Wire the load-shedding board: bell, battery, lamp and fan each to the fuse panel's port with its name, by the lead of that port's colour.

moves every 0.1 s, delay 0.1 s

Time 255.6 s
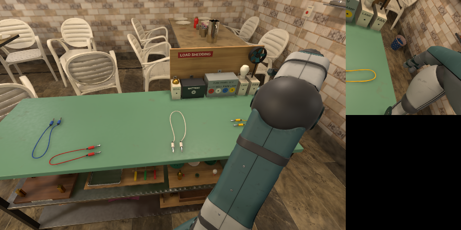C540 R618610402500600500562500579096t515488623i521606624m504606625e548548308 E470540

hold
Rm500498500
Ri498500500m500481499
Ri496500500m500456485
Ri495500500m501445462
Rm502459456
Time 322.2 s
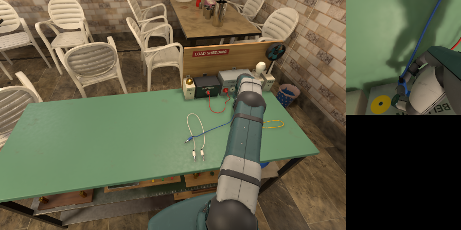C549 R611685459556539573456589487003t518534607i518558607m506545563e564606350 E485549

R499499507t501516491i503486491m500500499
R499500509t501518489i504484489
R498500511t500521487i504482487
R498500511500500501500t501523485i505480485
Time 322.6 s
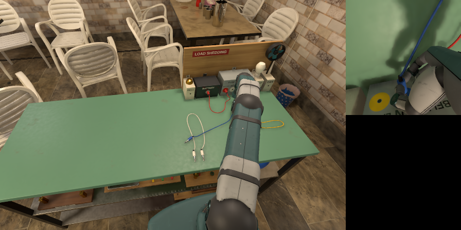C549 R611686462556539573455588487003t520534607i519558606m506545563e564610351 E485549

R498499514t501525484i505478485
R498499514t501527481i505478486
R499500510
R500499505
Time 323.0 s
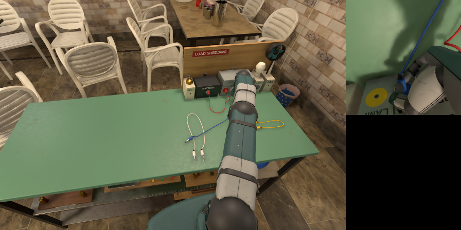C549 R610685465556540573455588486002t523535607i519558606m506545562e563620352 E485549

hold
hold
R501500501t499523485i504480488
R501500499t499510495i502491496
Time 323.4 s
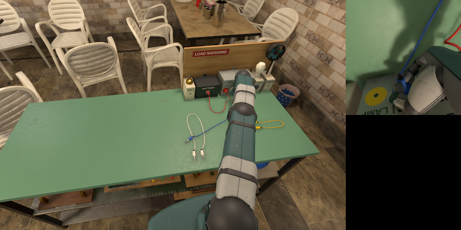C549 R610685466555540573455588486002t522535607i518558607m506545562e563620352 E485549

R501500498t500499500i500500499
R503501497t500497500i499502499
R504501494t500496500i499503499
R503501490500500500500
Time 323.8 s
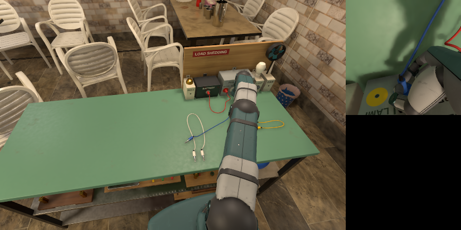C549 R611685464556539573455588487005t522533607i518560606m506545562e563617351 E485549

R502500489
R502500490500500499500t495506500i500497502m500499512
R501500494
R500500497i500496501
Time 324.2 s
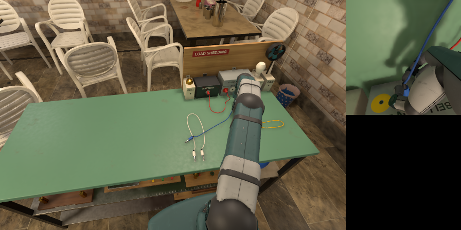C549 R612685460556539573456589487001t518535607i518559608m507543571e564608350 E485549

Ri500495500
R500500501i501495500
R500500503t500496499i501495499
R499500505500500500500t500498499i500499499
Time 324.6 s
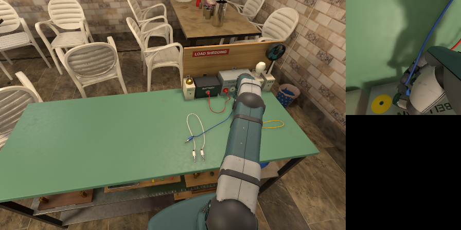C549 R612686460556539573456589487000t517537607i519555608m507544574e564608350 E485549

R499500506t501506496i501493496m500500499
R499499506t502515492i503488492m500500497
R498499507500500500500t502518489i504484489
R498499508t501517490i503484490m500500497
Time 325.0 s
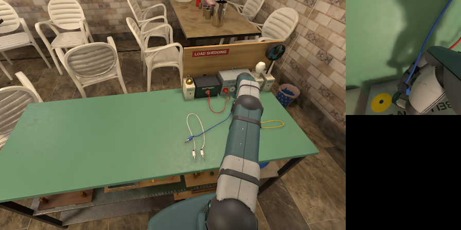C549 R611686462556539573455588486000t519538604i519552605m507544572e564612351 E485549

R498498508i503485491m500500497
Rm500500497
Rm500500497
R496497506
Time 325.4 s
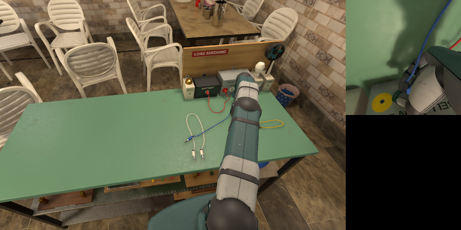C549 R611686463556540573455588486000t520539603i520551605m507544568e564614352 E485549

Rm500500497
hold
R496497507m500500497
R495497509
R495497510
Rm500501498
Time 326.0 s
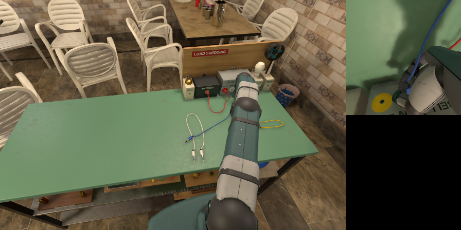C548 R611686463556540573455588486000t520539603i520551604m507544564e563615352 E485549

hold
hold
R496497505t500513494i502489494m500500501
R497497500t499503500i500500499m500499505
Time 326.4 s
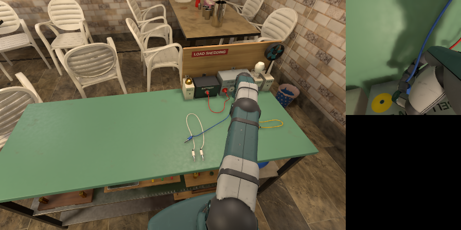C548 R611687463556540573455588486000t520539603i520550604m507545562e563615352 E485549

R497497499t498492504i498513503m500498508
Rt497488503i497517503m500500506
R499497500t496488502i497518503m499500506
Rt497491501m499500505
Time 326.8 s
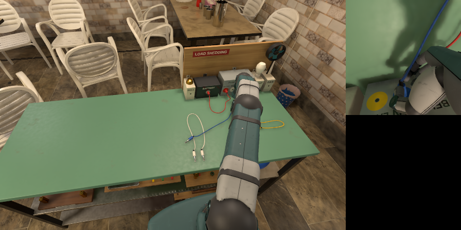C549 R610685462556539574456589487009t518529607i518563607m507544570e564610351 E485549

R504498495t499497500i499503500
R501494492t500501499i500499500
R496488488i500498500
R493485483
